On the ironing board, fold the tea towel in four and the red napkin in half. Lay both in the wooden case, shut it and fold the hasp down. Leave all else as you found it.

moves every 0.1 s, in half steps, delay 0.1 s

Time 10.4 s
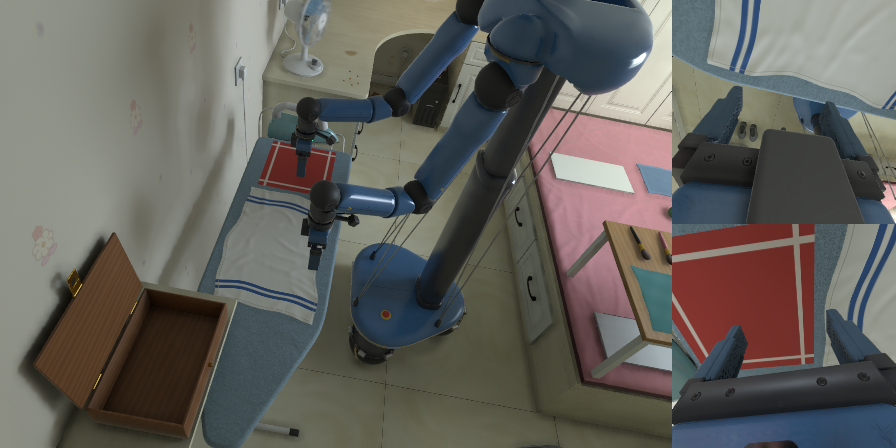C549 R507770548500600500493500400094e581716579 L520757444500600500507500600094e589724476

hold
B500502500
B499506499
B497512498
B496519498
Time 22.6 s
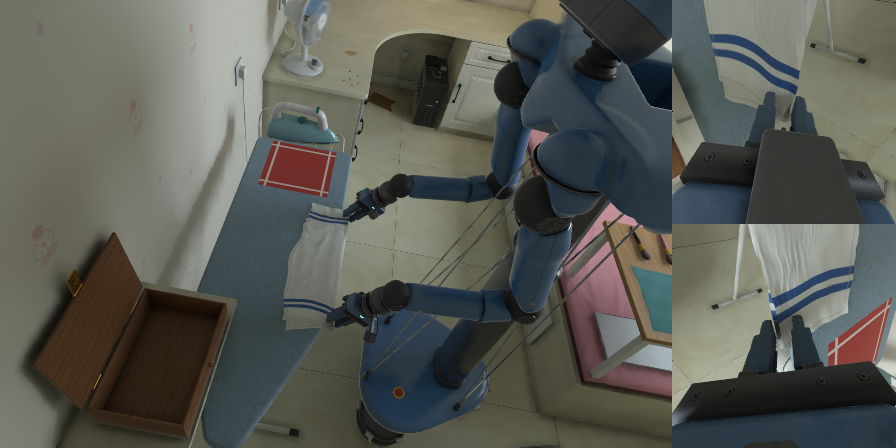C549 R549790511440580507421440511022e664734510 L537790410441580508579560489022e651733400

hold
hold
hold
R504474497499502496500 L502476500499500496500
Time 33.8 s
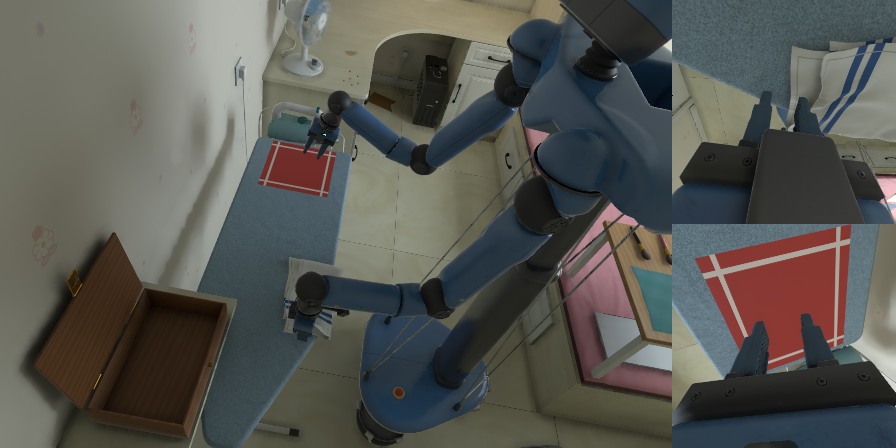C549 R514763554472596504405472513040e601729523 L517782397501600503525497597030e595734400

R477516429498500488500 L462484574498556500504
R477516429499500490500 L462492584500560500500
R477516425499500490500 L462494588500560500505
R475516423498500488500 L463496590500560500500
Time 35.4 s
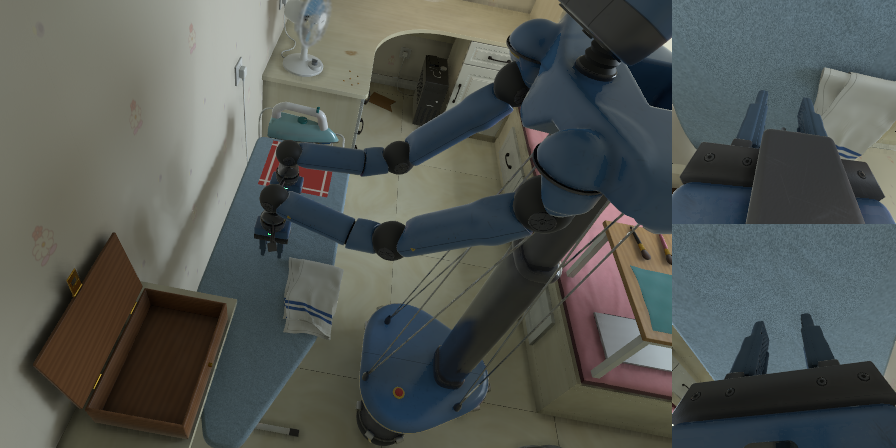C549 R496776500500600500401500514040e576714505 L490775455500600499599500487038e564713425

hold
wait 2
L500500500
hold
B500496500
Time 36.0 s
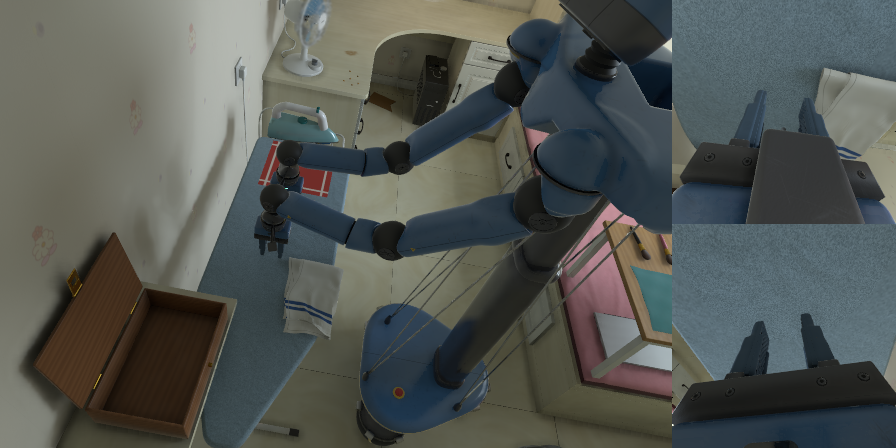C549 R496775500500600500401500514040e576714505 L490775455500600499599500487041e564713425

B500487500
B500477500
B501468500
B501459500
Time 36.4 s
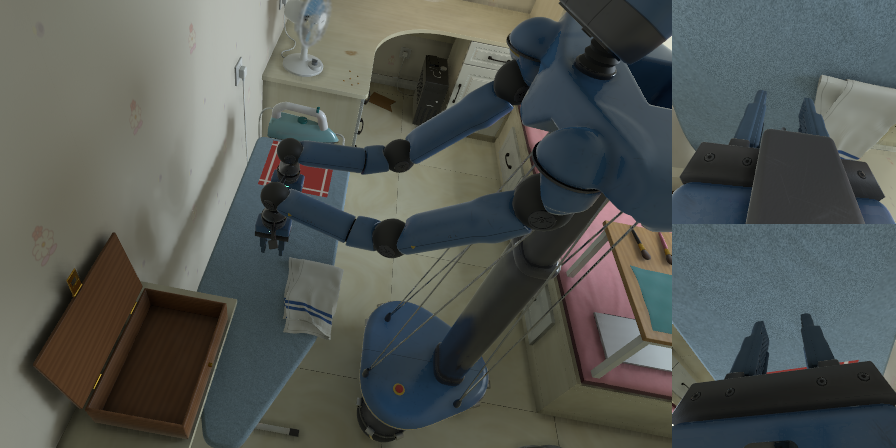C549 R497775504500600500401500514040e577714510 L490776458500600500599500487041e565713430

B501452500
B501447500
B502444500
B502440501
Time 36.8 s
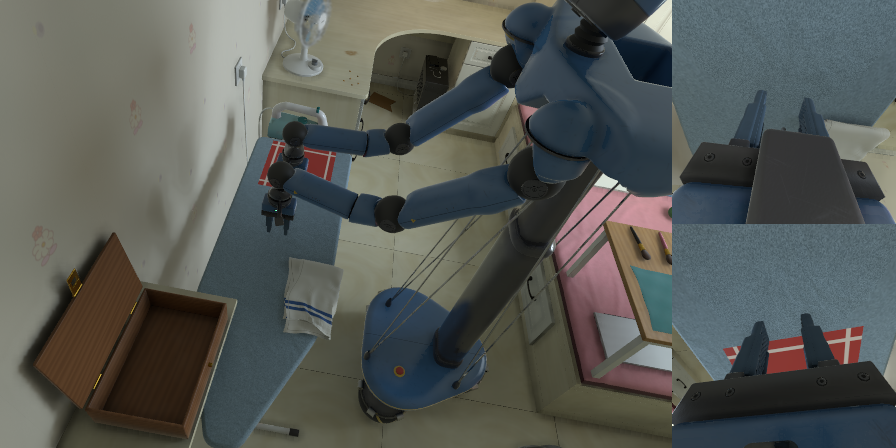C549 R499775526500600500401500514040e579714530 L493775480500600499599500487041e567713451

B501439501
B501439501
B501440500
B501442500
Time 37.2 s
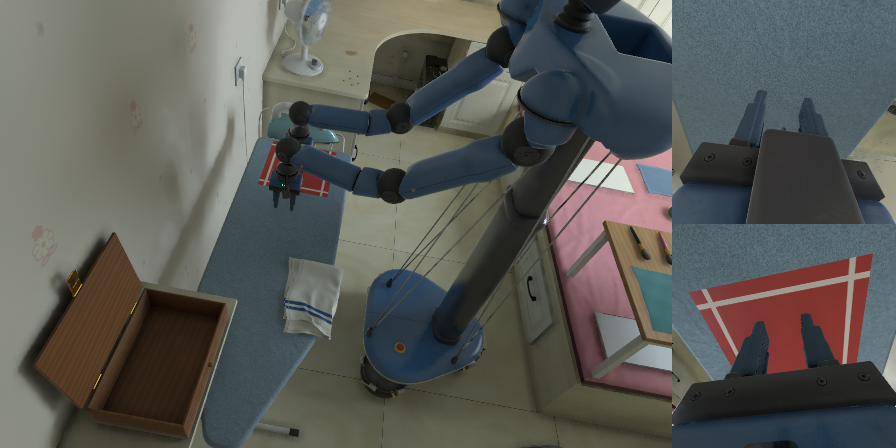C549 R502776552500600500401500514040e582714557 L496776506500600499599500488041e570713477

B501447500
B501452500
B501459500
B501467500
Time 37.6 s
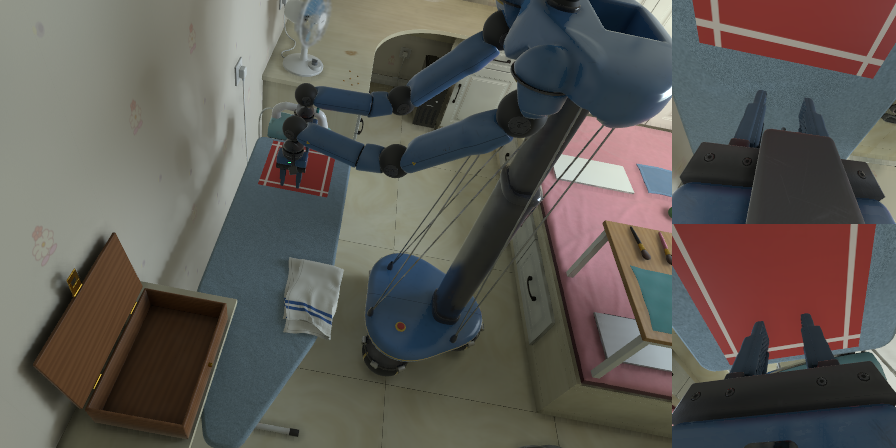C549 R505775576500600499401500514040e585714581 L499775531500600499599500488041e573713501

B501475500
B500484500
B500493500
hold
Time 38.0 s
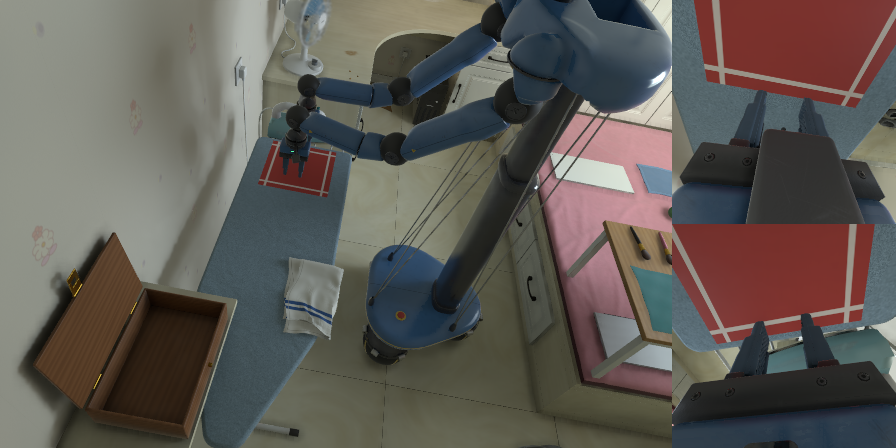C549 R506776588500600499401500514040e586714593 L500775543500600499599500488041e574713513

hold
hold
hold
hold
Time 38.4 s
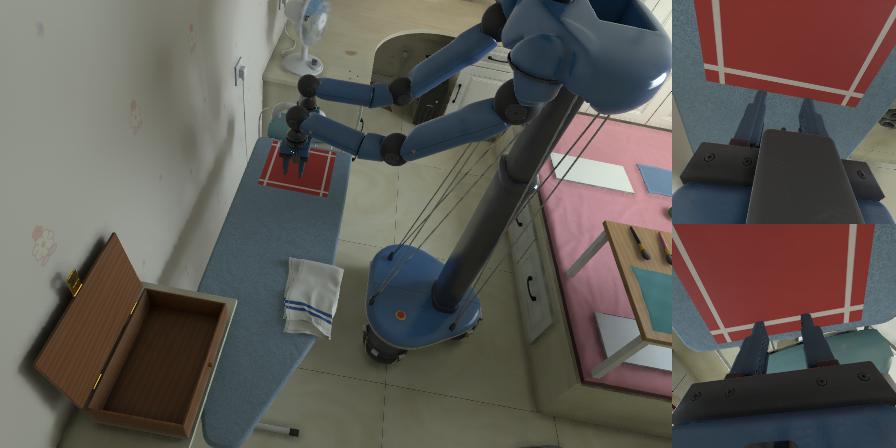C549 R506775587500600500401500514040e586714593 L500775541500600500599500488041e574713513

R506526511 L505524509 B500500500
R511552517 L510550511
R510556515 L509556509500502500500
R506548511500498500500 L507548507
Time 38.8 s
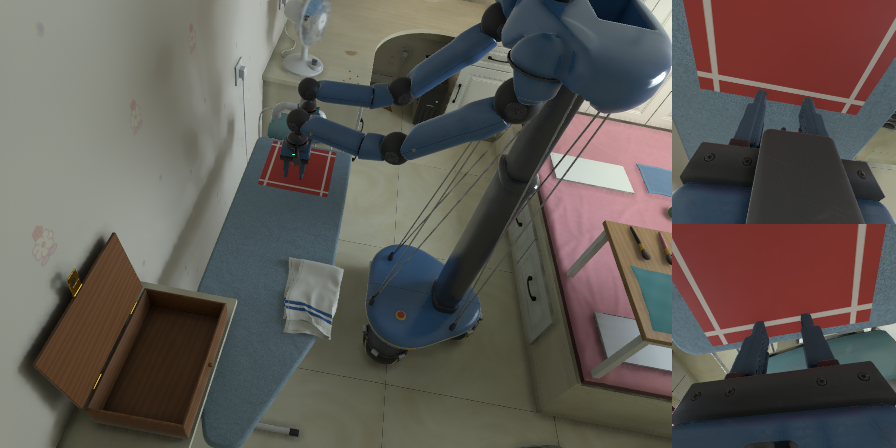C549 R507781590500600500401500514040e587715594 L501781543500600499599500488041e574713513

R503540506 L503540504
R501530504 L500532502
R500516502 L500516500
L502504500
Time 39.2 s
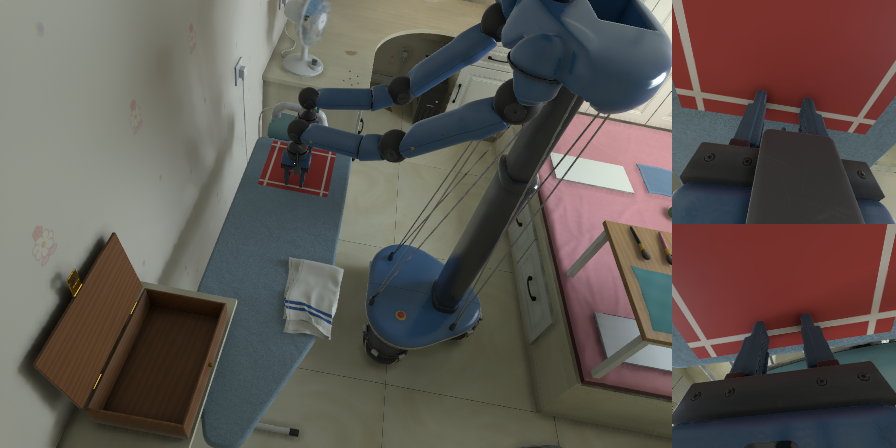C549 R508790591500600500401500513040e586714594 L502790544500600499599500487041e573711515

R502506500
L500504500500500500497
R502506500500500500492 L502504500500500500492
hold
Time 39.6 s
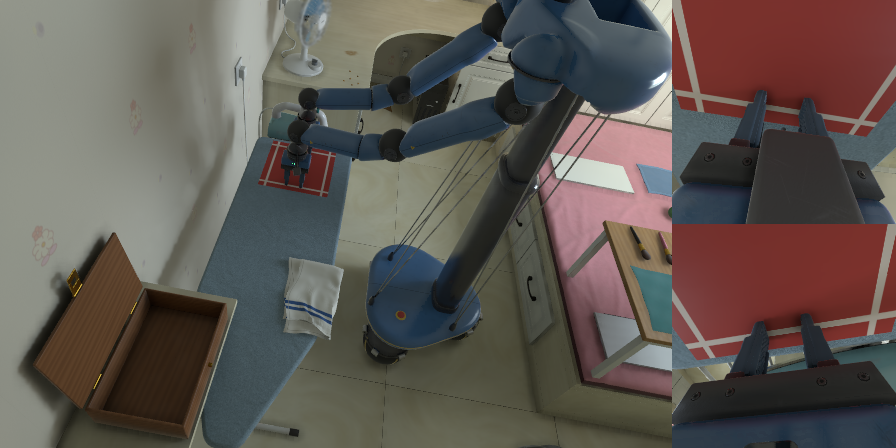C549 R508790591500600500401500513040e586714594 L502790544500600500599500487041e573711515

L502506500
hold
R500506500500500500492 L498506500500500500492
hold
